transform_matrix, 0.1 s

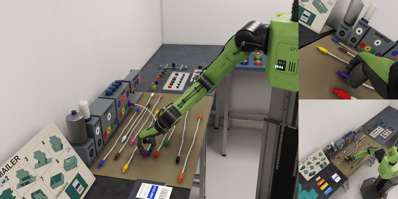R 390 -473 874, 9 -2 -100, 36 -93 5, 9, tips 13 36 123, 24 60 125, 6 59 125, -10 40 61. Base. Camera 1251 387 1720, -65 -62 -43, -67 74 -6
matrix: 0.930 0.356 0.092 0.390 0.359 -0.933 -0.020 -0.473 0.079 0.051 -0.996 0.874; gripper: 0.009; thumb: 0.013 0.036 0.123; index: 0.024 0.060 0.125; middle: 0.006 0.059 0.125; ring: -0.010 0.040 0.061
base: 0.000 0.000 0.000

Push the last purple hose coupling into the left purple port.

matrix: 0.935 0.342 0.090 0.389 0.346 -0.938 -0.029 -0.480 0.074 0.058 -0.996 0.874; gripper: 0.000; thumb: 0.017 0.054 0.116; index: 0.022 0.052 0.122; middle: 0.005 0.051 0.121; ring: -0.010 0.041 0.059
